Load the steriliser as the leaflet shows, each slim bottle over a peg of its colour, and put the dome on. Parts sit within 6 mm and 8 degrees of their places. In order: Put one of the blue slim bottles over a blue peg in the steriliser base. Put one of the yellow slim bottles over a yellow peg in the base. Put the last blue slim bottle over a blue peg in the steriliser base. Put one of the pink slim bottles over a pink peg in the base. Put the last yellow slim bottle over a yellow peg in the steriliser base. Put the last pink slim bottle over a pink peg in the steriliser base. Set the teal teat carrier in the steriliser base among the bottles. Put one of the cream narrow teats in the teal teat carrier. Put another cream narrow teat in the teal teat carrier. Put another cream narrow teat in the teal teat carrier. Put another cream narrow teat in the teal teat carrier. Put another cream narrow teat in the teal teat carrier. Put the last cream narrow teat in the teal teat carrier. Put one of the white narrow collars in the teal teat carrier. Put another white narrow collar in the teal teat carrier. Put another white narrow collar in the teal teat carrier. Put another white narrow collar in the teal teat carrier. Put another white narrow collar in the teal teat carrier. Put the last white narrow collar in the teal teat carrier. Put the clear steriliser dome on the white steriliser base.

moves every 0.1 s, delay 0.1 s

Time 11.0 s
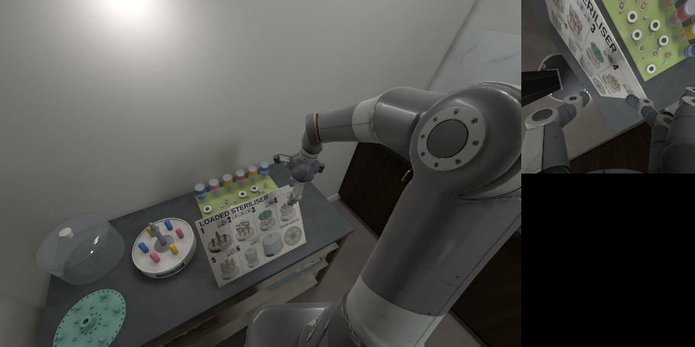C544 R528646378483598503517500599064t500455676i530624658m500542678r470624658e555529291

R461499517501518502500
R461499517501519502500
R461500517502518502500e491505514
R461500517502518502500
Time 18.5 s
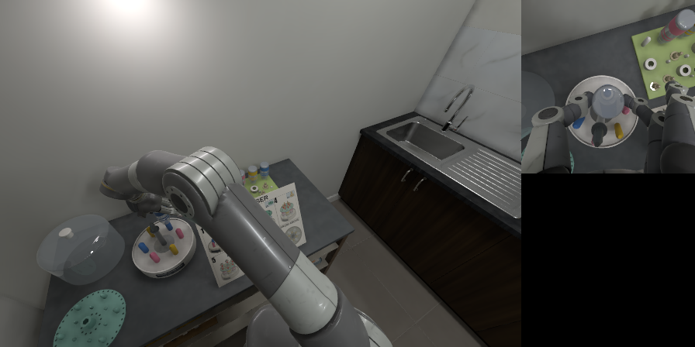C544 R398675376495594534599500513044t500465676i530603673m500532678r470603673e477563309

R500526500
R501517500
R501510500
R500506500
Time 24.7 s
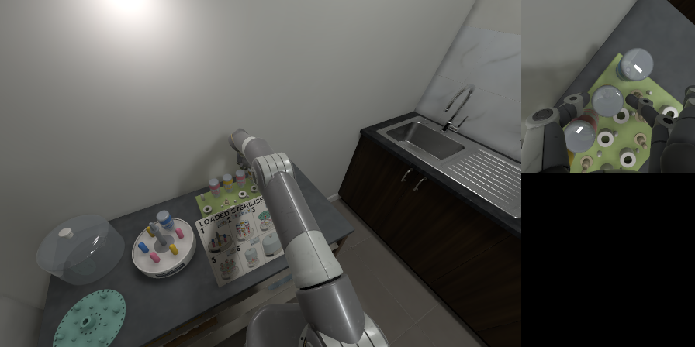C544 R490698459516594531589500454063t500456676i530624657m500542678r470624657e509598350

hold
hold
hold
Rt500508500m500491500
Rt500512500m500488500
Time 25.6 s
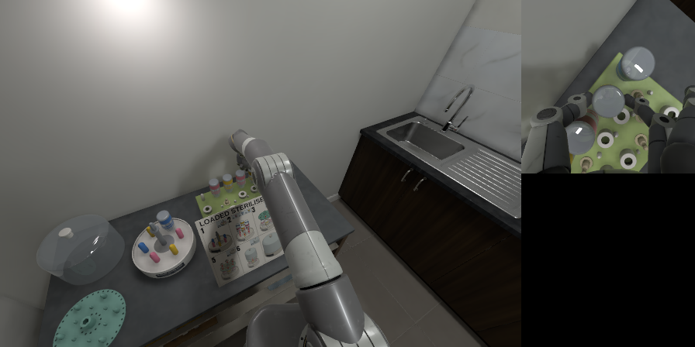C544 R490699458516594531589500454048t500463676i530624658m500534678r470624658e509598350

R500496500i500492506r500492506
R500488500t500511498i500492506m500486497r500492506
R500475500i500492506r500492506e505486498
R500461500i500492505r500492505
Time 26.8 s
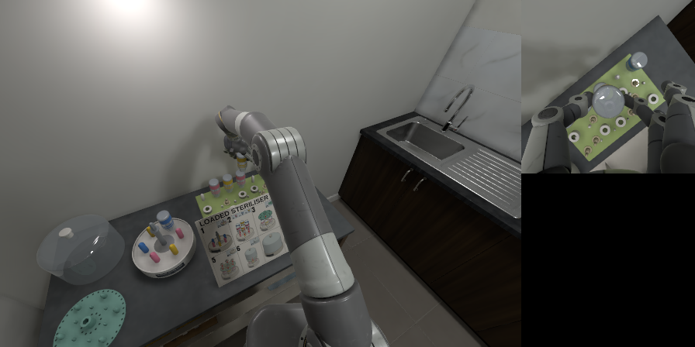C544 R476665446508594534597500477045t500465676i530597675m500533678r470597676e510571339

R466492469499482500500
R466493470499482500500i500498501r500499500e503484489
R466494471499482500500r500498501
R467494471500482500500
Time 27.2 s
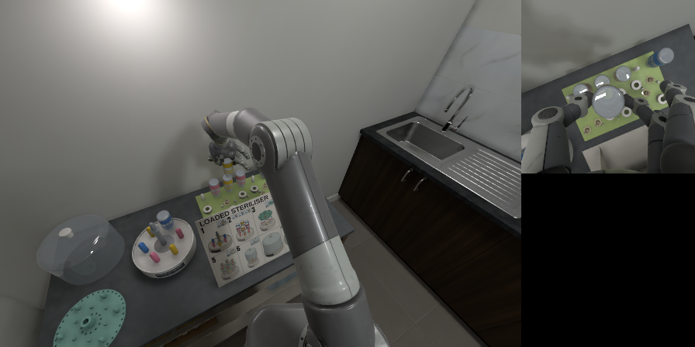C544 R460662433498594535600500506045t500465676i530596676m500533678r470596676e510561332

R466493470500482500500
R465493470499483501500
R466494471499483501500
R467493472500482500500
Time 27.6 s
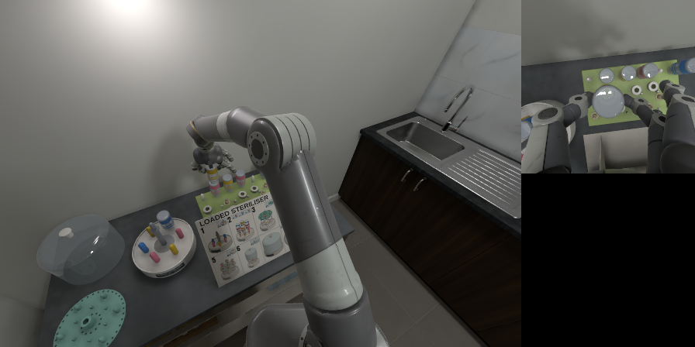C544 R444659420489594533594500533045t500465676i530595676m500533678r470595677e510556327

R466493471500482500500
R465493470499482500500
R465494471499482500500e499500499
R466493471500482500500e499501500
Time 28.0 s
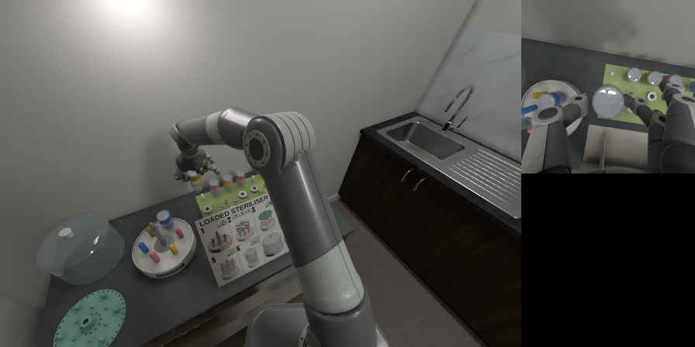C544 R428656407481594528582499558045t500465676i530595676m500533678r470595677e508554324

R466493471500482501500
R465493471499482501500
R466494471499482500500
R466494471500482500500
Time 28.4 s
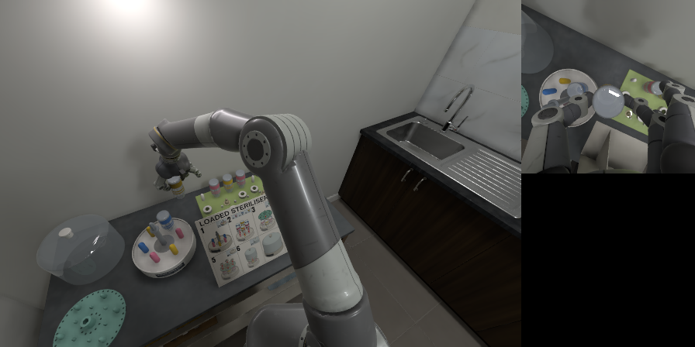C544 R412653394473594521562500578045t500465676i530595676m500533678r470595677e507554324

R465493471500482500500
R466493471499483500500
R465496472500483501500
R466502472500482501500
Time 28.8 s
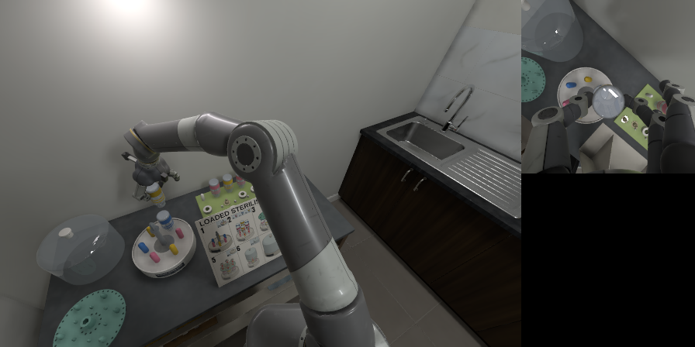C544 R397650380469594513538500592045t500465676i530595676m500533678r470595677e502557324

R471515475500484500500
R478533482500489500500
R485539489499493501500
R491534493499495501500e493518510
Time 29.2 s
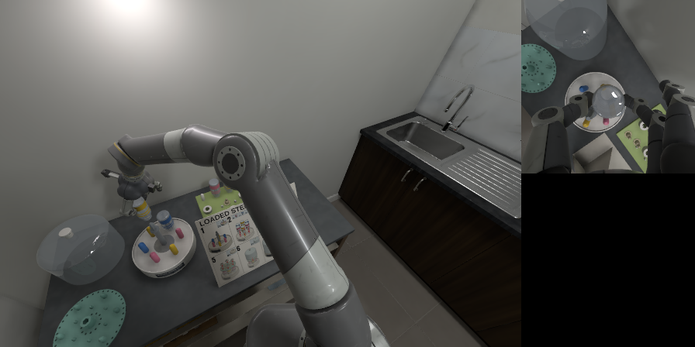C544 R385660370467594506518500598045t500465676i530595676m500533678r470595677e494564326

R495523495500497501500e496512507
R498514497e498507504
R499507498500499500500
R500503500
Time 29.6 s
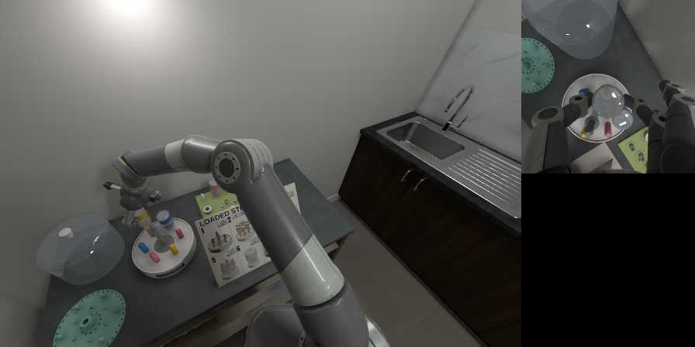C544 R382669368466594505514500599045t500465676i530595676m500533678r470595677e491570329

R500501500
hold
hold
hold
R500510500501500500500
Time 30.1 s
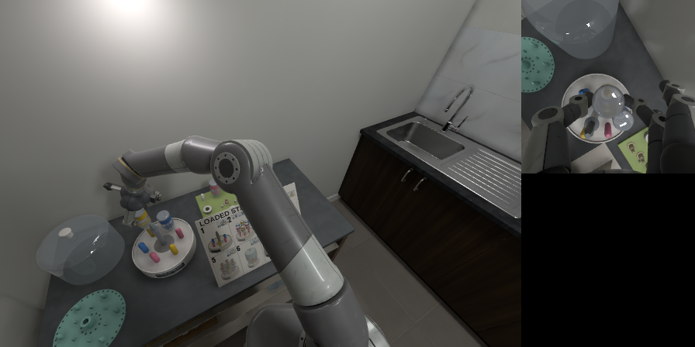C544 R382670368466594504513500599045t500465676i530595676m500533678r470595677e491571329

R500521499
R500529499
R500531500
R501527500
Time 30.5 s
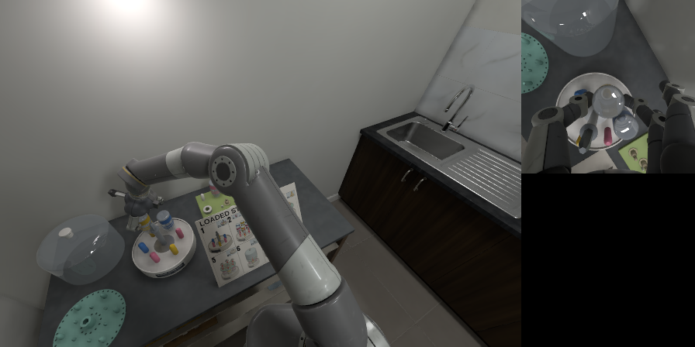C544 R382680368466594505513499599045t500465676i530595676m500533678r470595677e490574330

R501518500
R501510500
R500505500
R500502500
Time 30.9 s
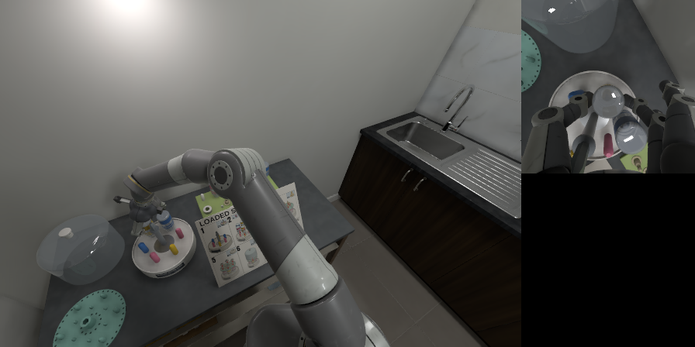C544 R382687368466594505513499599045t500465676i530595676m500533678r470595677e488578332

R500501500
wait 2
Rt500507498m500489497
Rt500502499m500496499
Rt500499500m500501500
Rt500498500m500502500
Rt500497500m500503500
Rt500496500m500504500
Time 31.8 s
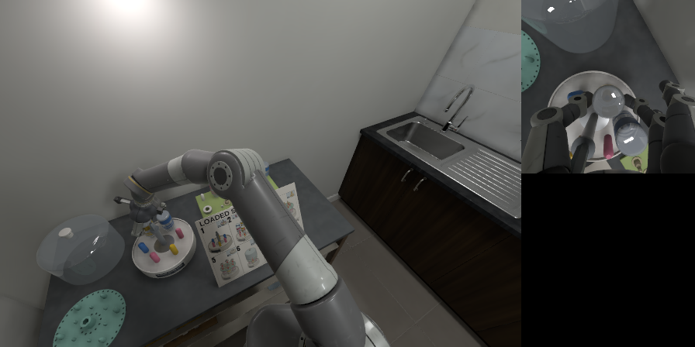C544 R382688368466594505513499599048t500463676i530595676m500535678r470595677e488578332

Rt500494500i500515492m500505500r500515492
Rt500496500i500517491r500519490
Ri500517490r500518489
Ri500514490r500514490
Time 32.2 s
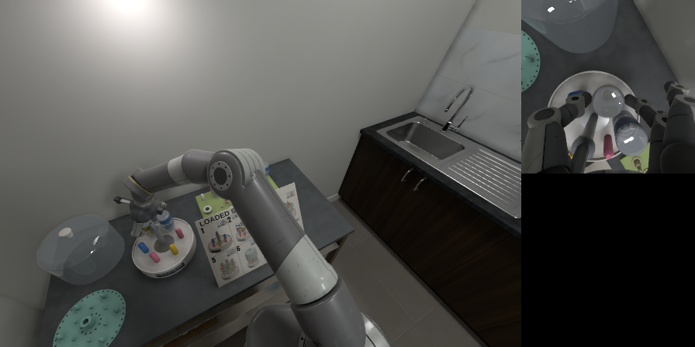C544 R382688368466594505513499599058t500459676i530606671m500539678r470606671e488578332

Ri500512491r500510492
R500493500i500510491r500510492
R501485500
R502473501i500503497
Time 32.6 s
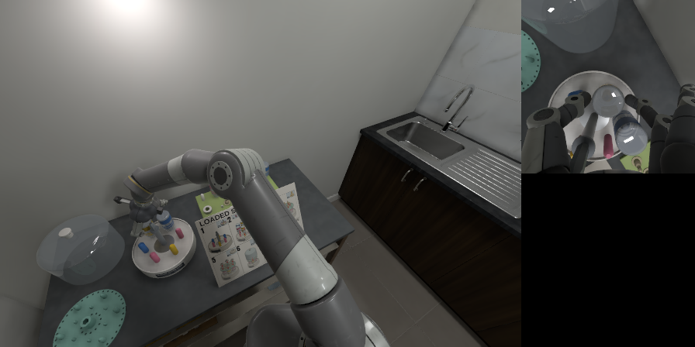C544 R382687368466594505513499599059t500458676i530622660m500540678r470621661e488578331

R505465505500501500500i500505496r500501499e511484498
R515469518500505500500i500505496
R526479531500507500500i500504496
R532490538500508500500i500501499
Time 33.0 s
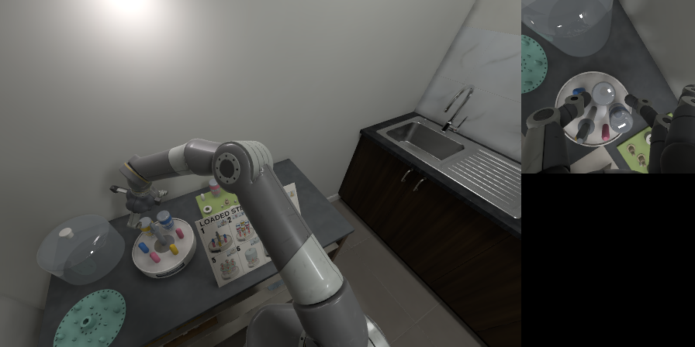C544 R385674372466594507516499599059t500458676i530624658m500540678r470624658e492571331

R534499539499509500500i500501499
R535503539499509500500i500503497
R536504539500509500500
R537503538500509500500
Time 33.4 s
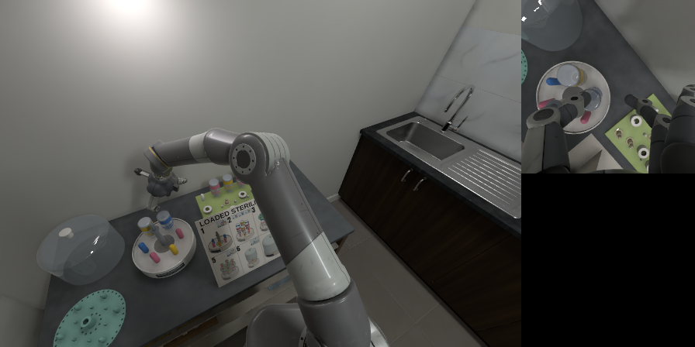C544 R400672389467594510529500596059t500458676i530622659m500540678r470624657e501570334

R537503536500509500500
R537504536500509500500e519504510
R538504536500509500500e519505510
R539504536501509500500e517504509
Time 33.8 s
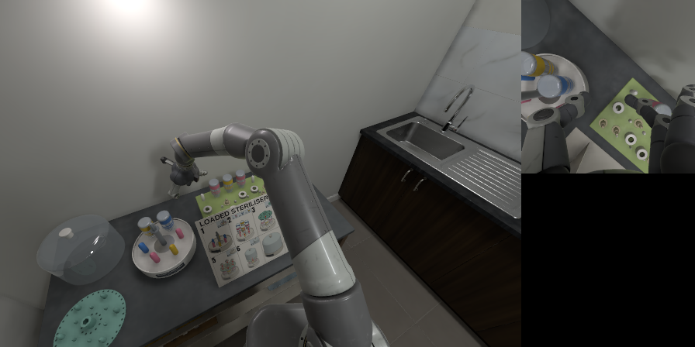C544 R417674406469594515542500591059t500458676i530622659m500540678r470624657e509570338

R539504534501509500500
R540504533500509500500
R541504533500509500500
R541504532500509500500
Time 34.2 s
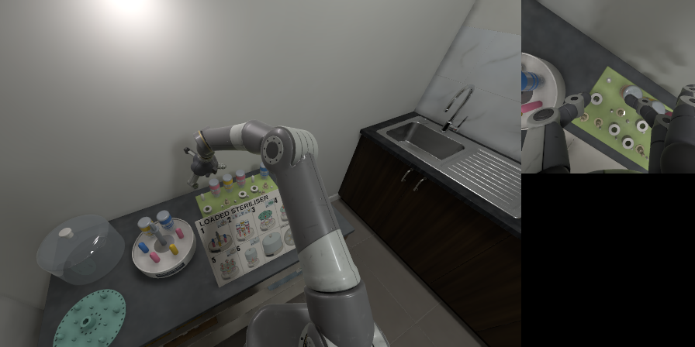C544 R435675422471594519555500584059t500458676i530622659m500540678r470624657e517572342

R541504531500509499500
R542503531500509499500
R543504530500509500500
R544504529500509500500
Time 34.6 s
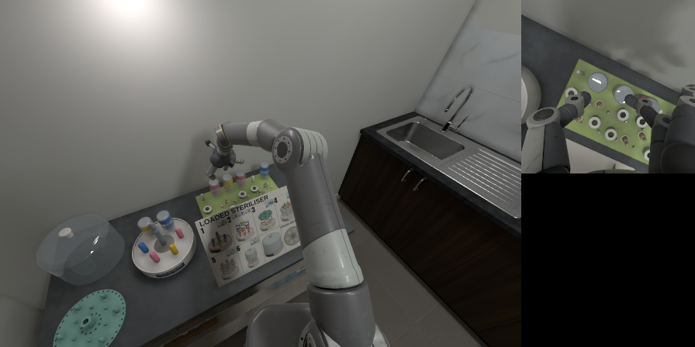C544 R453677436474594523566500575059t500458676i530622659m500540678r470624657e524575345

R543504529501509500500e517510507
R544504528501509500500
R544504527500509500500
R545504526500509500500
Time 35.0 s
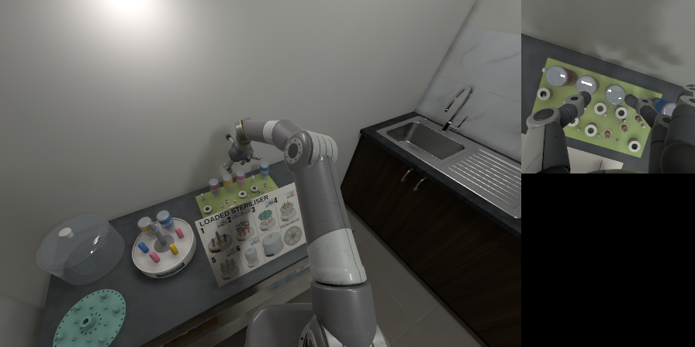C544 R473679449478594526576500565059t500458676i530622659m500540678r470624657e531579348

R545506525500509500500
R544508525501509500500
R543511523501508500500
R535511518500507500500
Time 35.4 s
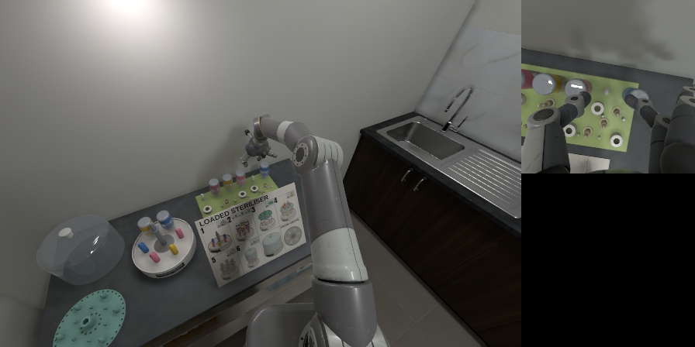C544 R494682460481594529584500554059t500458676i530622659m500540678r470624657e537586351

R526509513500506500500
R516506508
R509503504501501499500
R505501502501501499500
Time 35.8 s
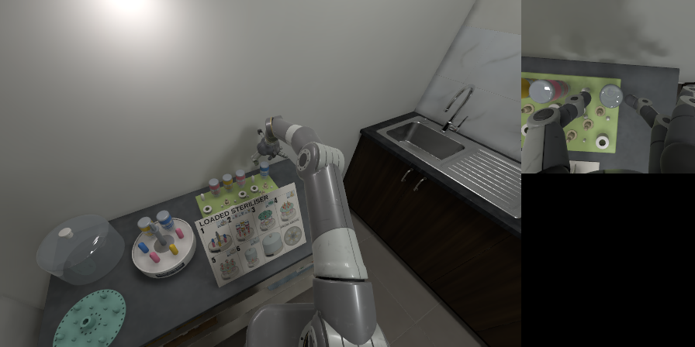C544 R506686466483594530588501547059t500458676i530622659m500540678r470624657e540592353

R502500502
hold
R500500500
hold
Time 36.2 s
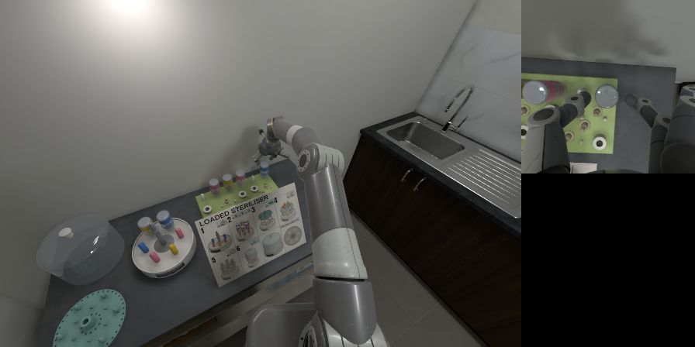C544 R507686467484594531589500546059t500458676i530622659m500540678r470624657e540593354

hold
R500511500499500500500t500498500m500502500
R499522500
R499526500
R500521500
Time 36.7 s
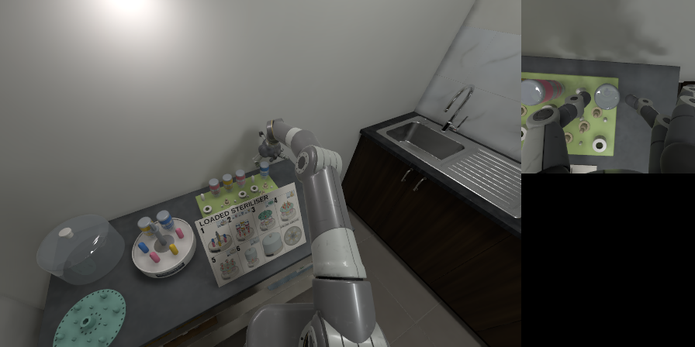C544 R507691467484594530589500546061t500457676i530622659m500541678r470624657e539596355

R501514499
R500508500
R500504500
R500502500
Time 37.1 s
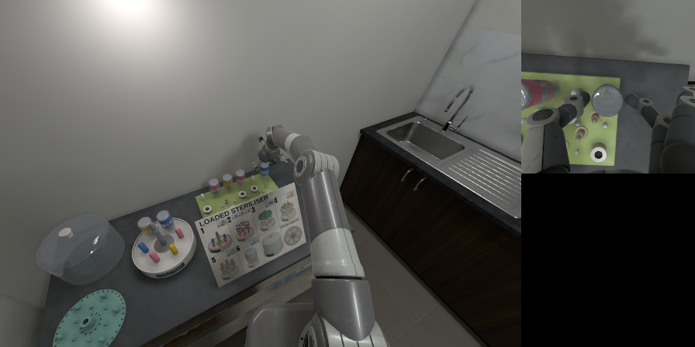C544 R507698467484594530589500546062t500456676i530622659m500542678r470624657e539600355

hold
hold
Rt500504500i500503498m500496500
Rt500512500m500488500
hold
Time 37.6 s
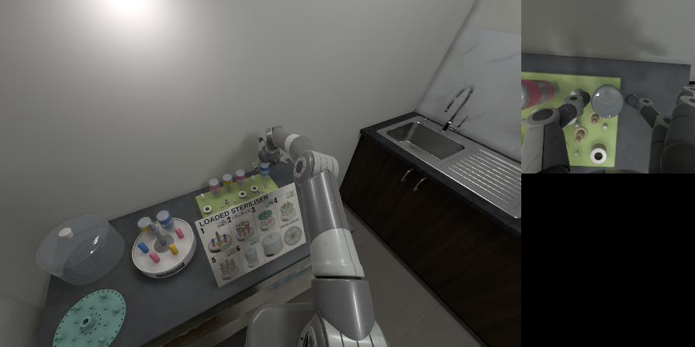C544 R507699467484594530589500546062t500457676i530623659m500541678r470624657e539600355

Rt500503500i500500499m500496499r500499501
Rt500504499i500495505m500492498r500496504
Rt500507498i500493506m500485496r500493506
R500499500t500509498i500492506m500486497r500492507
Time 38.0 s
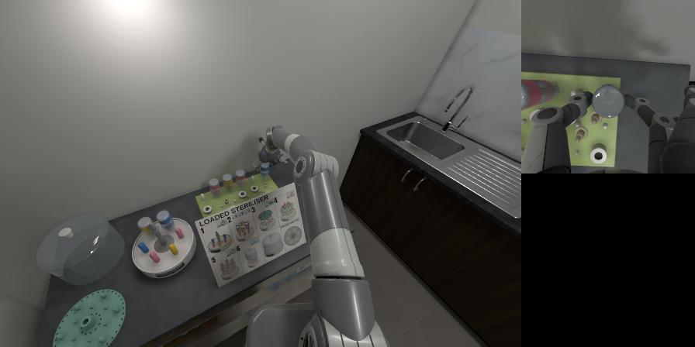C544 R507699467484594530589500546049t500463676i530623658m500535678r470624658e539600355

R500492500t500511498i500490508m500485497r500490507e505496498
R500481500i500494504r500493505
R500467499i500497502r500494504
R496456496500499500500i500498501r500492505
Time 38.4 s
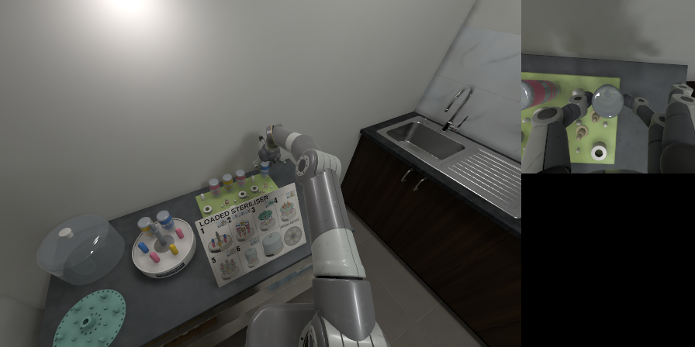C544 R507695467484594530589500546046t500464676i530610669m500533678r470612667e540598355

R487456487500494500500
R477462478500489500500m500485496r500494504
R470468472499486500500r500495503
R467472469499485500500
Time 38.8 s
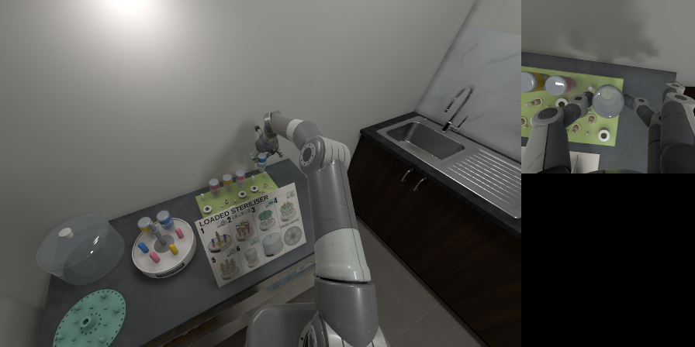C544 R501677462482594529584500554046t500465676i530604673m500533678r470604672e541584350

R465476468499484500500r500499500
R465480467499483500500r500499500
R463485465499482500500
R461488465500482501500r500497501e501486491
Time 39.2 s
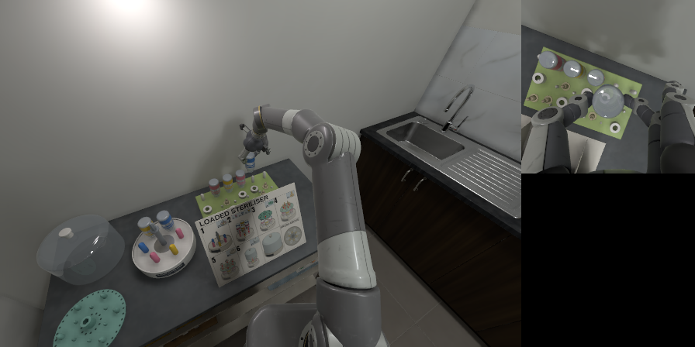C544 R486666448476594524569499573045t500465676i530603673m500533678r470601674e540571344

R462489465500483501500r500496502e500489493
R463489465499483500500e496490494
R462489465499482500500r500496502
R461490465499482500500
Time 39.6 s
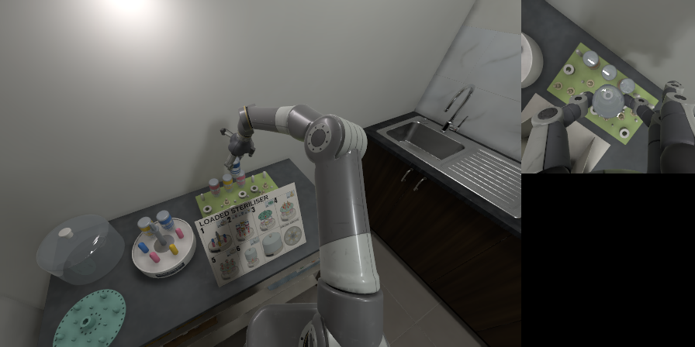C544 R469660432470594517547499589045t500465676i530603673m500533678r470598675e539565340

R462489465499482500500
R462489464499482500500
R462489465500483500500
R462489465500483500500
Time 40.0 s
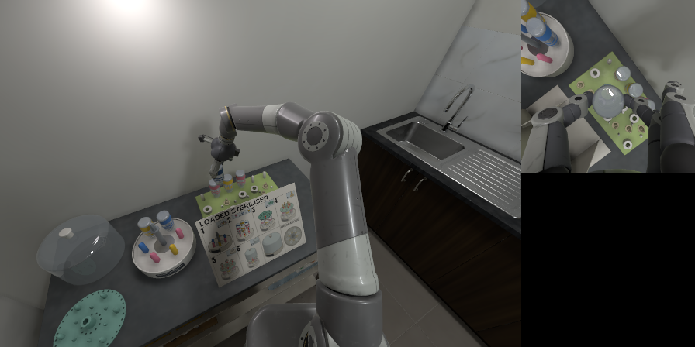C544 R451656415467594507520500598045t500465676i530603673m500533678r470595676e535562338

R461489465499482500500
R462489466499482500500e485504501
R461490465500483501500
R462489465500483501500
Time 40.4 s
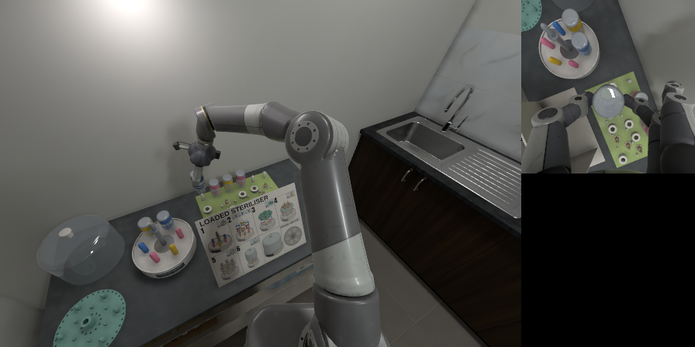C544 R434651400466594498492500600045t500465676i530603673m500533678r470595676e528561337

R462488465499482500500
R461489465499483500500
R461491465500483500500
R462490465500482500500
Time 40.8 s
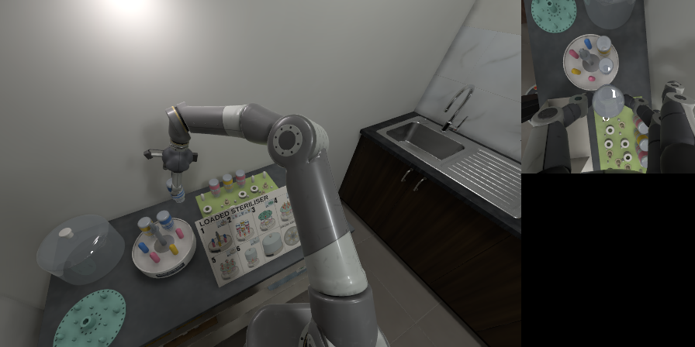C544 R416646384468594488466500594045t500465676i530603673m500533678r470595676e518563336

R462489465500482500500
R461489465500483500500
R461491465500483500500
R462496466500483501500
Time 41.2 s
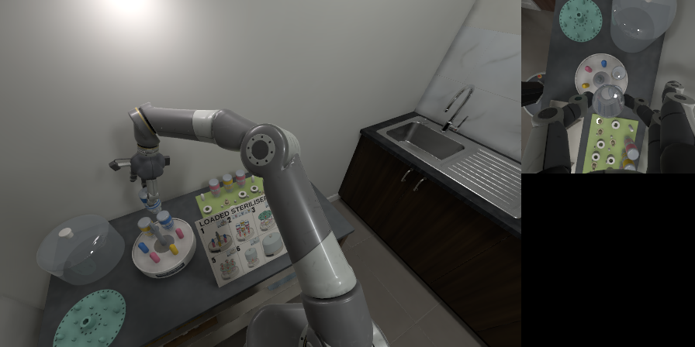C544 R399641368473594480442500581045t500465676i530603673m500533678r470595676e504567333

R469516472500486501500e471522498
R478535480500490500500e479525503
R485546487499494500500
R489548491500496501500
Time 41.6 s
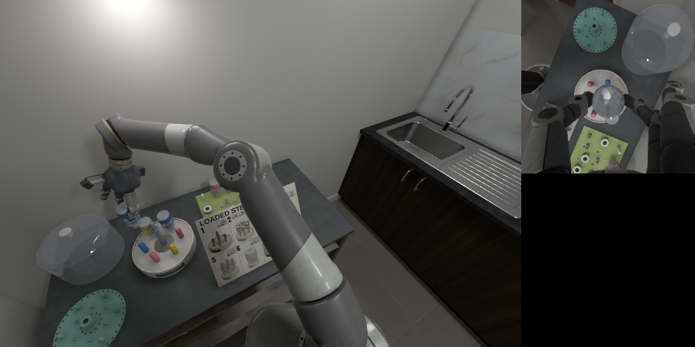C544 R385648355478594475425500566045t500465676i530603673m500533678r470595676e491575332

R492542492500496501500
R494531494500497500500
R497520497
R499511498
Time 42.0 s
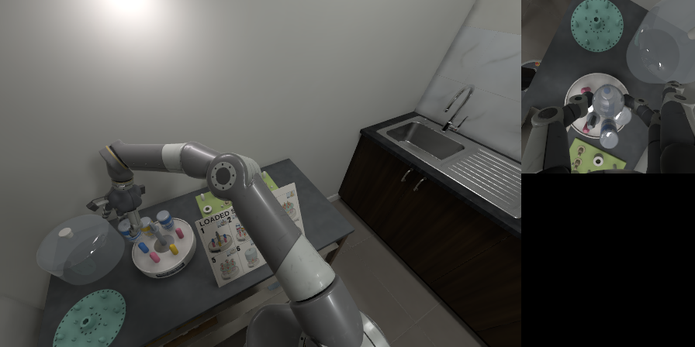C544 R381666351479594473421500562045t500465676i530603673m500533678r470595676e486585333

R500505499500500501500
hold
R500501500
hold
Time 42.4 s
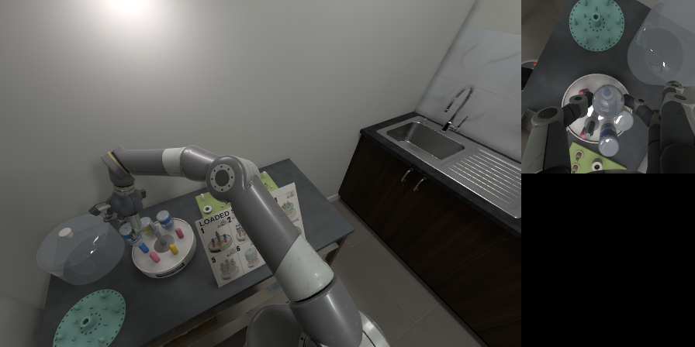C544 R380670351479594473421500561045t500465676i530603673m500533678r470595676e485586334

hold
hold
R500510500501499500500
R500520499501499499500
R500529499
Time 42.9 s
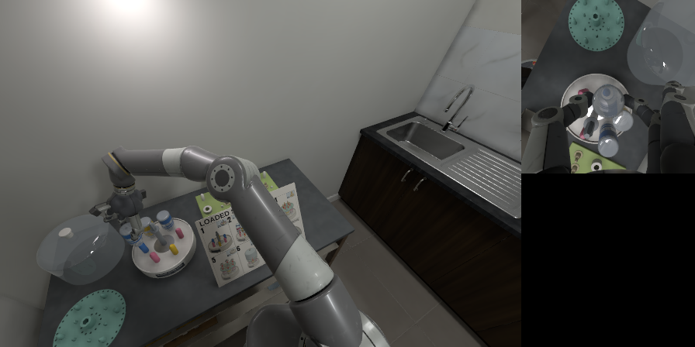C544 R380671351479594473421499561045t500465676i530603673m500533678r470595676e485587334

R500531500
R501527500
R501518501
R501510500
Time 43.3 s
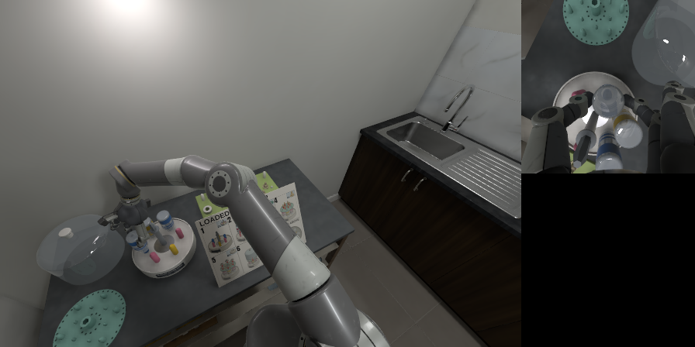C544 R380684351480594473420500561045t500465676i530603673m500533678r470595676e483593335

R500505500e502505503
R500502501
R500501501
hold
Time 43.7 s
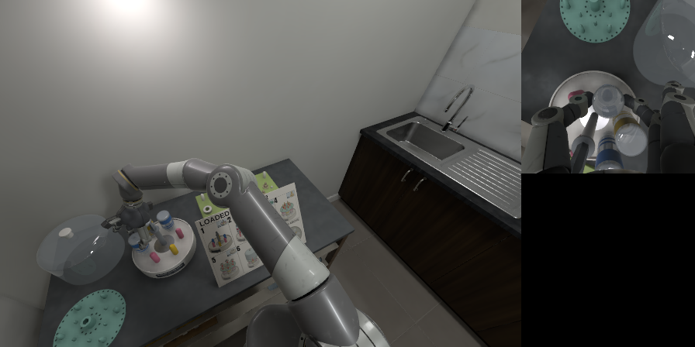C544 R380688351480594473421500561045t500465676i530603673m500533678r470595676e483595336

hold
hold
R501500500t500507498i500504498m500489497
Rt500502499i500501499m500496499
Rt500499500i500499500m500501500
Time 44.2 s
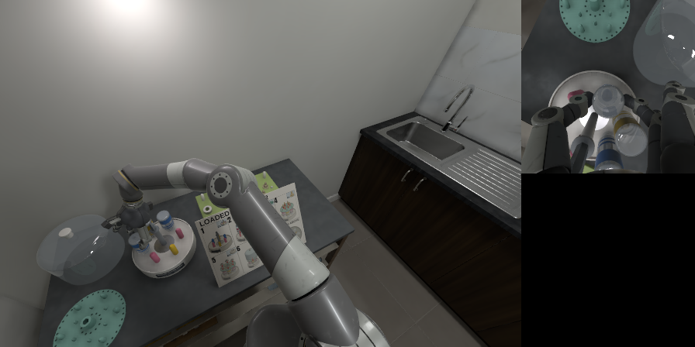C544 R381688351480594473420500561046t500464676i530604673m500533678r470595676e484595336

Rt500498500i500499501m500502500
Rt500497500m500503500
Rt500496500m500504500
Rt500495500i500510493m500505500r500514492
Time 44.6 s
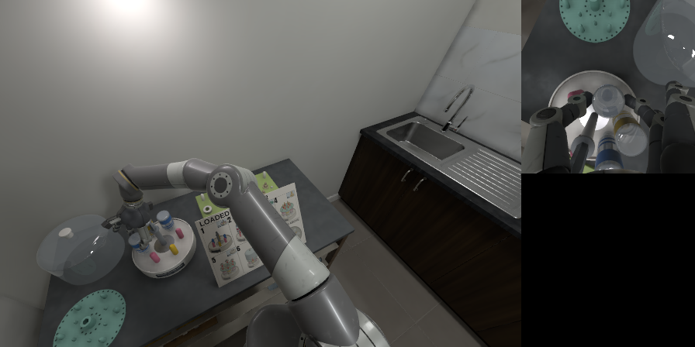C544 R381688351480594473421500561052t500462676i530604673m500536678r470595676e484595336

Ri500511492m500503500r500520488
Ri500510493r500521487
Rt500499500i500512491r500516489
R500499500i500511491r500511491
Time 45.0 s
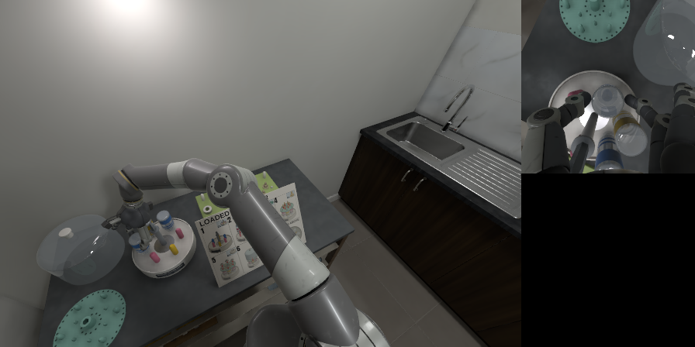C544 R381688351480594473421500561059t500458676i530614666m500540678r470615665e484595336

R500493500r500507494
R501484500500501500500
R503472502500503500500i500502498r500503498
R506463506500505500500
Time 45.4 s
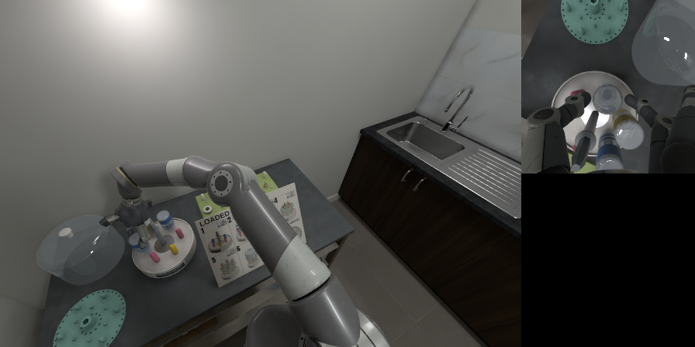C544 R381683351480594474421500562059t500458676i530624658m500540678r470623658e484593336

R513459512500510500500
R519460518501515500500
R522468521500518499500
R521477522500518499500
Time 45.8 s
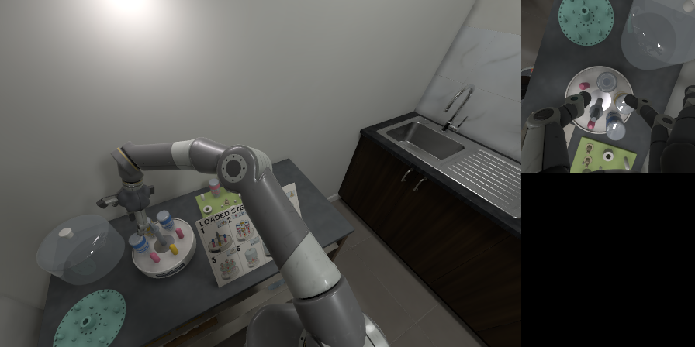C544 R387665357475595479434499575059t500458676i530624657m500540678r470625657e492580335

R520487521500518500500
R521494521500518500500e522486503
R522499521500518499500e520490503
R521502522500518499500
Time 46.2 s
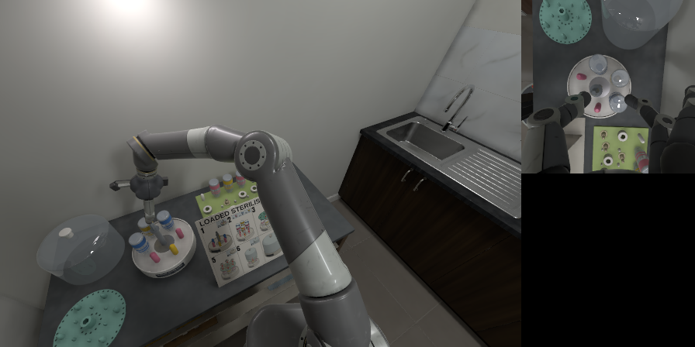C544 R396660367471595487458500591059t500458676i530624657m500540678r470625657e502571336

R520505522500518500500
R520506521500518500500
R521506521500518499500
R521506521500518499500
